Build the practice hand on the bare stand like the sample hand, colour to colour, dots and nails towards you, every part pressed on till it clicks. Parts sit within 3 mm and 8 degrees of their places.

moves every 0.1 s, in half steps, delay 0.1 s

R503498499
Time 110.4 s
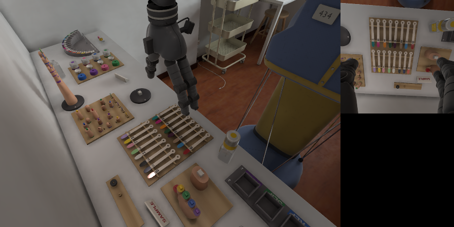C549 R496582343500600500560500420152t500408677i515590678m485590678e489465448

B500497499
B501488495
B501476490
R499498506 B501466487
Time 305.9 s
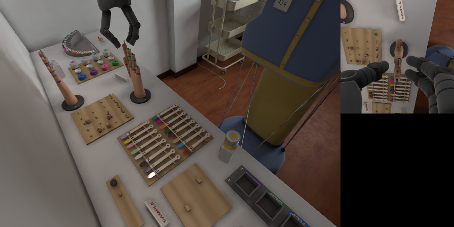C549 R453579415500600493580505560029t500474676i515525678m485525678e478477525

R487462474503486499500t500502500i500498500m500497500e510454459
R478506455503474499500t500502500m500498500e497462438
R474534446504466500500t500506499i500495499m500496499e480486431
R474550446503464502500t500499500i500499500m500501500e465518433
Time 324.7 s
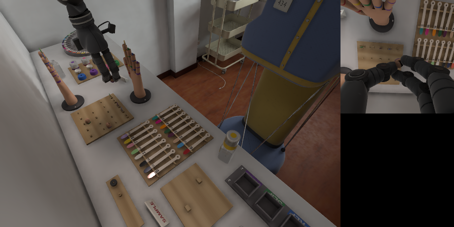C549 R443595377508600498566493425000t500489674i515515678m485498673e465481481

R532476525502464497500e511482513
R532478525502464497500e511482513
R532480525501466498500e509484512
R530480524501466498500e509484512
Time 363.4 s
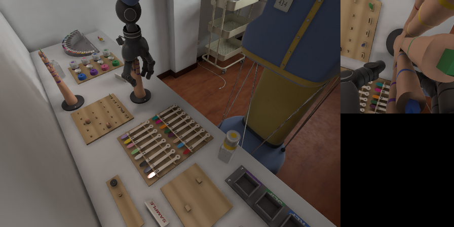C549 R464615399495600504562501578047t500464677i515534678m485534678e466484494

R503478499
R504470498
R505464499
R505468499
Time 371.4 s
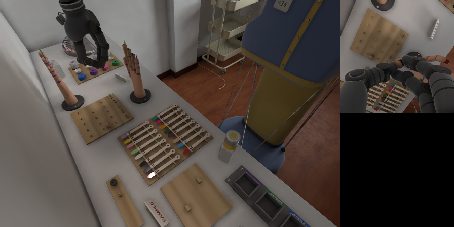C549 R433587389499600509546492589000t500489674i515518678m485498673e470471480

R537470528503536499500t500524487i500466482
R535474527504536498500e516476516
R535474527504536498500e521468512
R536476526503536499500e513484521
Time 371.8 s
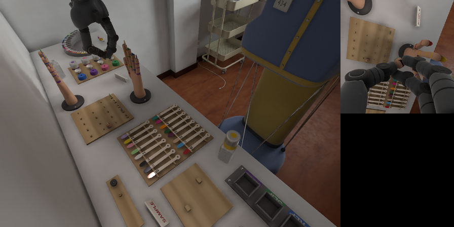C549 R441582396502599511569491572000t500489674i515518678m485498673e474466485

R536480526503538499500
R532482525503538499500
R531484523502536497500e508494523
R531488523502536497500e515482518
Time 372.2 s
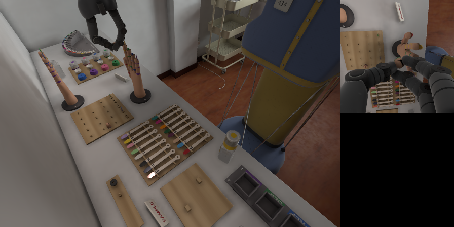C549 R448578401506599511586490550000t500489674i515518678m485498673e476464492

R531492523503536499500e510490522
R528496519503536499500e501508526
R525502517502534497500e494518527
R518510513502532497500
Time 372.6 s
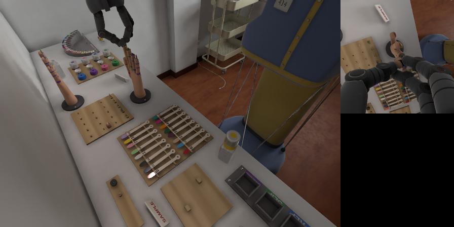C549 R454577406510599510596488524000t500489674i515518678m485498673e479461498

R511514509501528498500t500524488i500465482
R507510504501516498500
hold
R504496498
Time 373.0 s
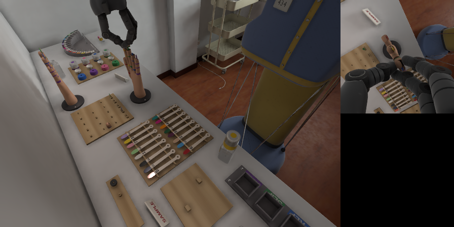C549 R455580408513599509599486508000t500489675i515517678m485498672e477465501

hold
hold
R504498500496498502500
R504500500494494503500
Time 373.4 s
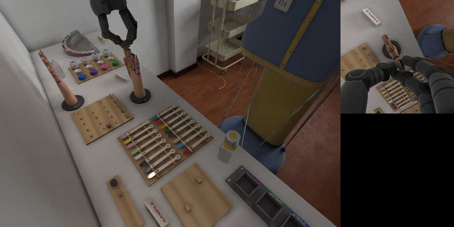C549 R456580408513599508599486508000t500488675i515517678m485498672e477465501

R503502502
R503504499
R504506498500492500500i500465481m500487493
R504506498500488500500
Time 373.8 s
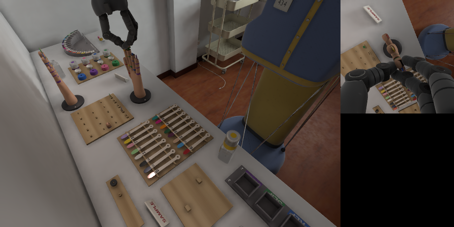C549 R456581408512599506599488512000t500489675i515517678m485498672e477466504

R503508499500506500500
R502510501500520500500
R502514501500504500500e496510502
R504514500500482500500e498500492
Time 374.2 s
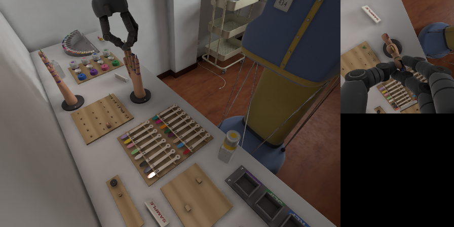C549 R456582408512599506599487508000t500488675i515517677m485497673e476468504

R505514499500490500500
R503510499500506500500
R502510501500508500500
hold
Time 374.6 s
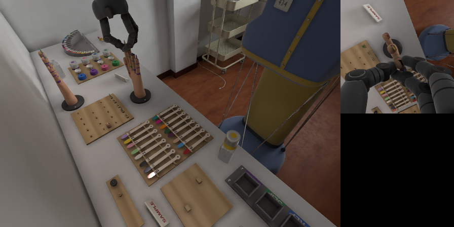C549 R455583408512599506598487512000t500488675i515517677m485497673e476467503

hold
R504502500t500519491i500473487m500490494
R504498500t500506497i500490496m500497498
R507498500t500499500i500501500m500501500
R509494501t500498500i500502500m500502500
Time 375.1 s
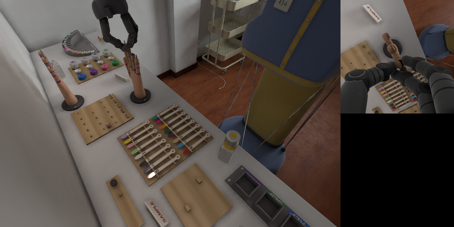C549 R455583408512599506599487512000t500488675i515517678m485498673e476467503

R509484501t500497500i500502500m500503500
R507470500500502500500t500496500i500503500m500504500
R504456498500506500500t500494500i500505500m500515503
R501454494502512501500t500495501i500502500m500517504e510482494
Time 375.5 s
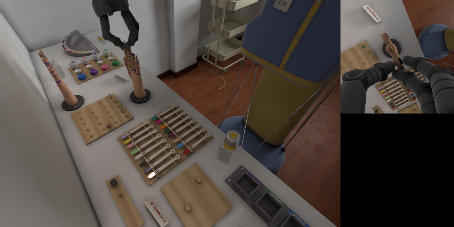C549 R456580408512599506599487511004t500484675i515520678m485501673e477466504

R496468486504522500500i500499500m500514504e504486481
R491484479505530499500i500497500m500508502e495498469
R488500472506534497500m500504501
R486510469507534500500
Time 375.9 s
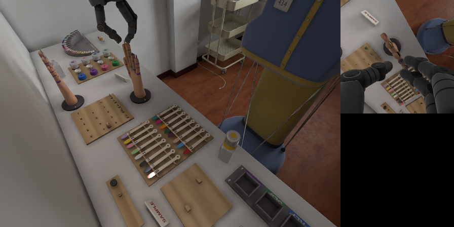C549 R455573405513599507599487496018t500479676i515522678m485517677e478463501

R485518466505534499500m500502500
R485522466505534499500
R484528463505534499500
R484532460504534498500
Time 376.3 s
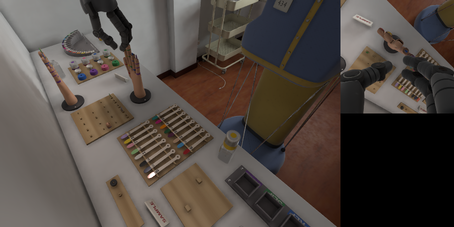C549 R451577398517598507594486469019t500479676i515520678m485520678e474467492

R481534461505534496500e476532458
R479538460505534496500e477532456
R481540457504536498500
R482542459504536498500
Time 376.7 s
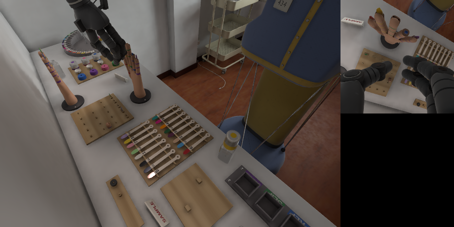C549 R447585389522597507582485445019t500479676i515520678m485520678e469473482

R481544461502534497500
R481546461502534497500
R481548461502536497500
R484548460502534497500
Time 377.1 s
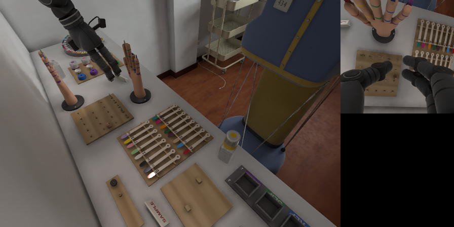C549 R442596381526596503564485425019t500479676i515520678m485520678e464483475

R483552462500534496500e478554474
R481554461500536496500
R483556462500536496500
R484558463500534496500
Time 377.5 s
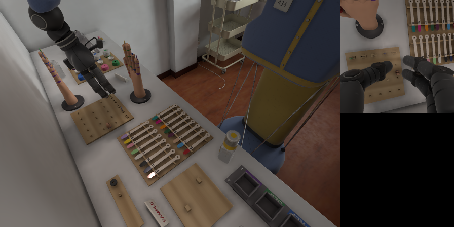C549 R437608372530595497541484410019t500479676i515520678m485520678e460494470

R485560466499534495500
R486560469499534495500
R487564474499534495500e486566501
R491562479499532497500e488560505
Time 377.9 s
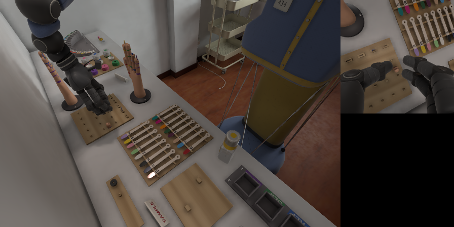C549 R434621364533594490516483403019t500479676i515520678m485520678e456508467

R496550486498526499500e491552508
R499534495498516499500
R500516500498508499500
hold
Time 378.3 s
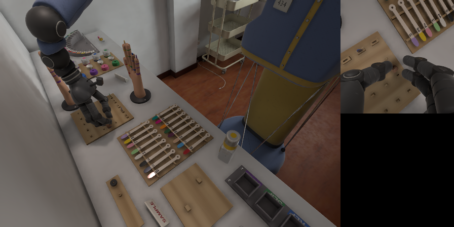C549 R432633361533593483497483401019t500479676i515520678m485520678e454518468

hold
hold
R503506499499500502500
R503514499
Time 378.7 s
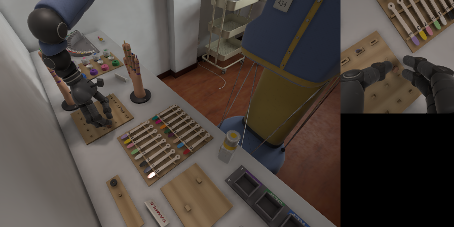C549 R432634361533593482496483402019t500479676i515520678m485520678e454519469

R503522499
R503524499
R503520499
R503510499
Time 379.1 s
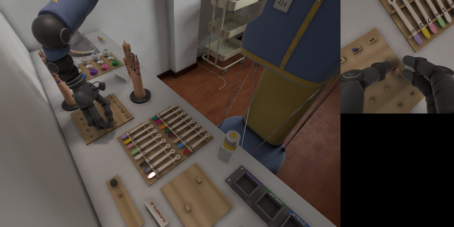C549 R432639361533593482496482402019t500479676i515520678m485520678e454522469

hold
Rt500499500
Rt500503500i500496500m500497500
Rt500504500i500495500m500496500
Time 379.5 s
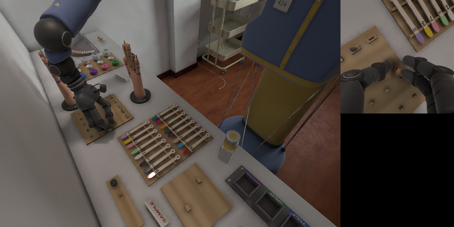C549 R432640361533593482496482402019t500479676i515520678m485520678e453523469

Rt500504500i500495500
Rt500504500i500495500m500496500
Rt500499500i500495500m500501500
Rt500499500i500495500
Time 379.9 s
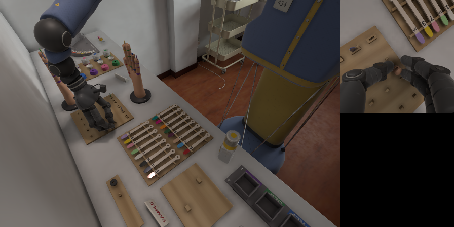C549 R432640361533593482496482402011t500482677i515515678m485518678e453523469

Ri500495500
Ri500495500
Rt500512495i500492496m500491497
Rt500522490i500485492m500482493
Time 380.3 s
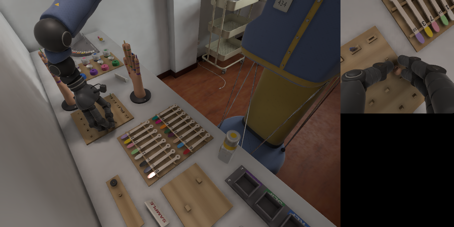C549 R432640361533593482496482402010t500482677i515509678m485519678e453523469

Rt500518492i500489494m500485494
Rt500514494m500483494
R502496501i500495498m500482493
R502486501t500514494i500494498m500481493
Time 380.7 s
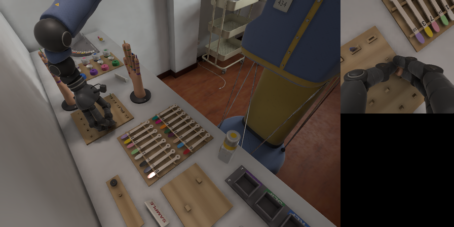C549 R432640361533593482496482402000t500488674i515500674m485518678e453523469

R503474499t500515493i500493497m500480492
R504456500m500479492
R505440503500502500500t500516492i500493496e504472514
R508420509497504501500t500517492i500492496m500478491e507460525
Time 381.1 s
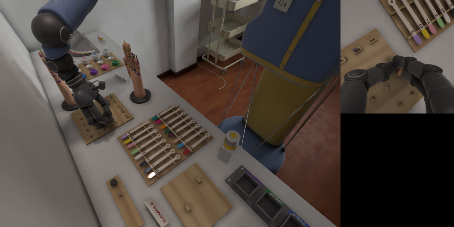C549 R432635361533593482496482402000t500488674i515500674m485518678e454520470

R514406515497504501500t500518492
R518400524497506501500t500520491i500490495m500476490
R524402530500506500500t500521489i500489494m500474488
R529404538500506500500t500524487i500487493m500471487e514460559
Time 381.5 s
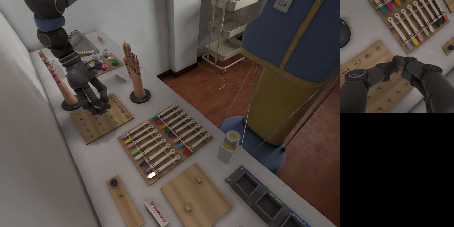C549 R434617364531593479492480402000t500489675i515499674m485518678e456511480

R535406543497506501500t500526485i500485491m500469485e516464567
R539410548497506501500t500527485i500485491e519472576
R542416555497508501500e521478579
R543422557497508501500t500526485e524484583
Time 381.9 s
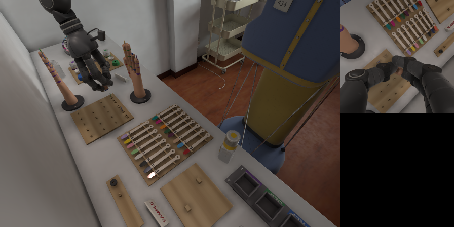C549 R441596374528593475487478403000t500489674i515498673m485518678e459502496

R547426562497508501500m500468485e528486588
R552432565497510498500e529496589
R553438568496510500500e534500593
R556448574497510501500e538508598
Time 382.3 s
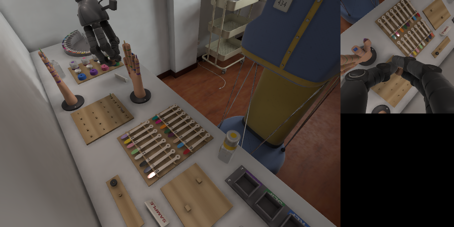C549 R450581387525592470481475405000t500489674i515498673m485518678e466499516

R556464574497512501500e540518599
R547500559497512501500
R532530540497508501500
R518542520498504499500
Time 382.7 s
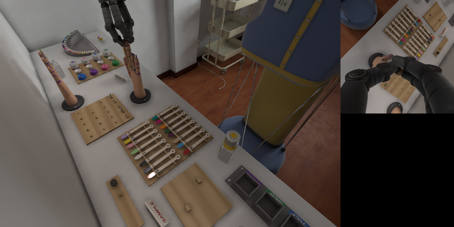C549 R461574403520591465473471408000t500489674i515498673m485518678e474502537

R507532504
R503516499500500500500
hold
R504496500
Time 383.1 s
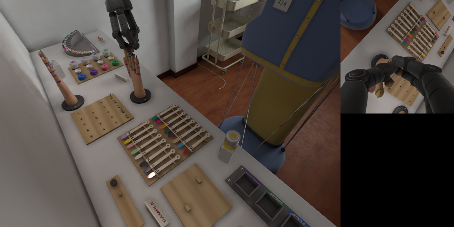C549 R463582405520591464471470409000t500489674i515498673m485518678e475507541

hold
R503498499502502501500t500525486m500467483
R505500496506506501500
R507502495510512503500
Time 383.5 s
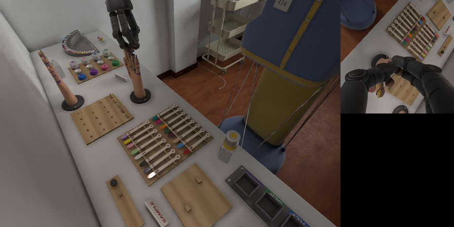C549 R463581405519591464470470409000t500489674i515498673m485518678e475507541

R506502497
R504504498503502502500
R502506501502494501500
R502508501500490500500
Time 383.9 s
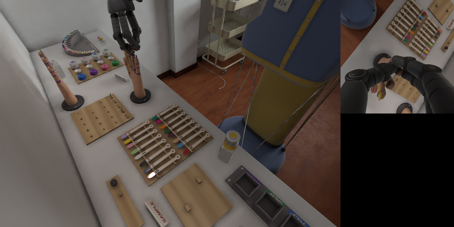C549 R463583405516593467466474410000t500489674i515498673m485518678e473506539

R504510498500504500500e501506505
R504514498500520500500e506506513
R503516499500504500500e501508505
R502518501501482498500
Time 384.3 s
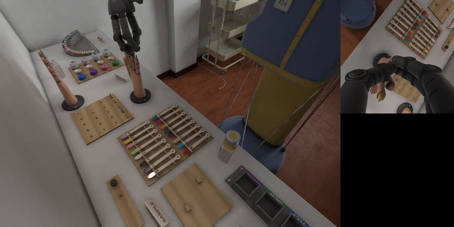C549 R463584404515593467463474411000t500490674i515498673m485518678e474506539

R501518498501490498500
R503518499501506498500t500527484m500471488
R503518502500508496500
R501516503499504490500
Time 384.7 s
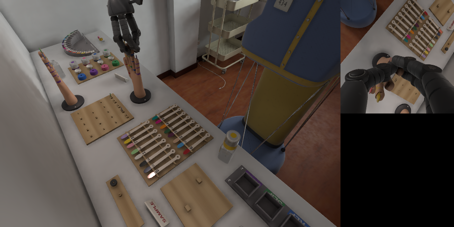C549 R463584404516593467467473409000t500491674i515498673m485518677e474506539

hold
R502516501500500496500
R504516500
hold
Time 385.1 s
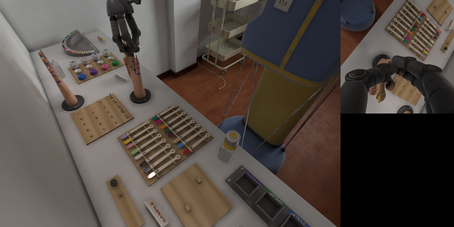C549 R463584405519592465465473410000t500491673i515499673m485519678e474507540

R504514500
R504508500
R504500500
R505494499
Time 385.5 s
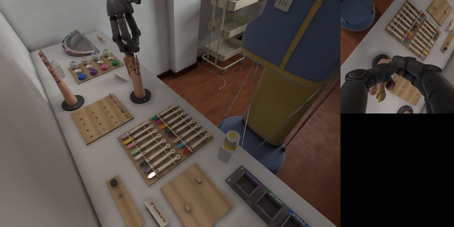C549 R463584405519592465465473410000t500491673i515499673m485519678e474508540

R505488499
hold
hold
hold
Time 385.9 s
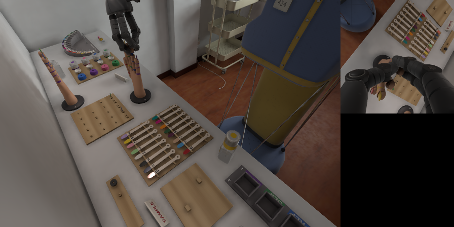C549 R463583405520592465465474410000t500491673i515499673m485519679e474507540

R503496499
hold
R503490499496502500500
R502486501489504496500
R502488504479508492500
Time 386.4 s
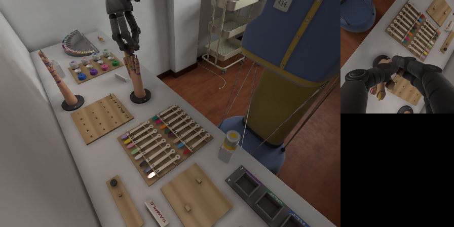C549 R463582405520591464464473411000t500491673i515499673m485519679e474507541

R504494505473512491500
R504496505468514491500m500469485
R503494502467512490500
R503496502467512490500
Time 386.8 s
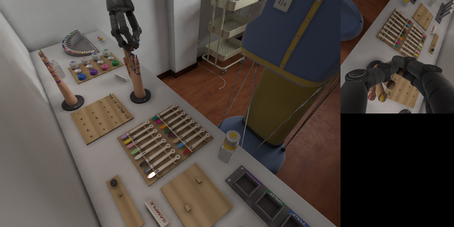C549 R463580405521582447455460420000t500491673i515499673m485519679e481517554

R503496502468514491500
R502496504468514491500
R502496504472510493500
R503498502482506494500
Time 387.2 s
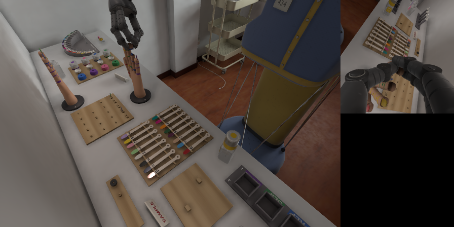C549 R463579405521566428445447435000t500491673i515499673m485519679e490528568

hold
hold
hold
R503498499511498504500e488484489
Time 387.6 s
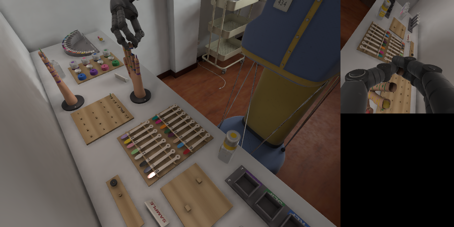C549 R463579405521560423442444441000t500491673i515499673m485519679e494531572

R504498498523494509500
R504496493531492511500
R504500493535492511500
R503500495535492511500
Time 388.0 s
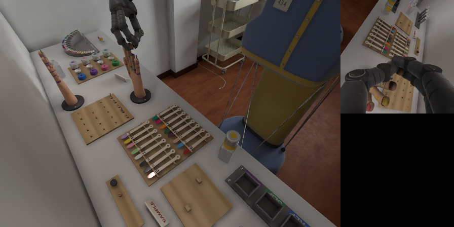C549 R463580405520571432447450432000t500491673i515499673m485519679e488525565

R503498495536492509500e453440426
R503498495536492509500
R503500495536494509500
R503504495528494507500
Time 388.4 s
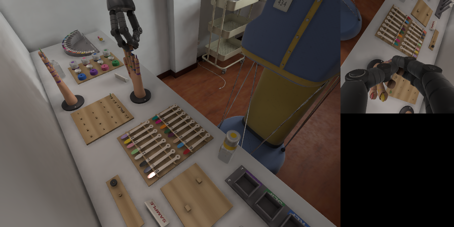C549 R463581405517587453454465418000t500491673i515499673m485519679e478513550

R504506498518496506500
R503502499510498503500
hold
hold
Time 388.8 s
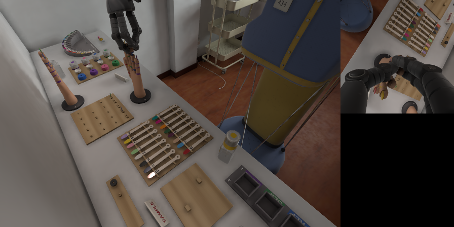C549 R462583405515593466458475413000t500491673i515499673m485519679e474507540

R504498500502500501500t500525486
hold
hold
R504500498503502502500
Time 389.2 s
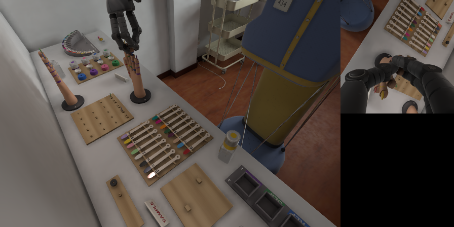C549 R463583405515593467458476412000t500491673i515499673m485519679e473506539

R504502498506502506500
R504502498506500506500
R504502498
R503506499500492500500
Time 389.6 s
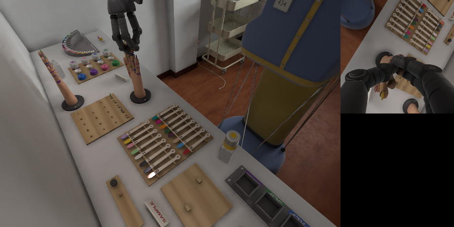C549 R463583405512595470458478412000t500491673i515499673m485519679e473505537

R503508499500488500500
R505512499500506500500e502502504
R506514497501522498500e503510511
R504514500501504498500e499514506
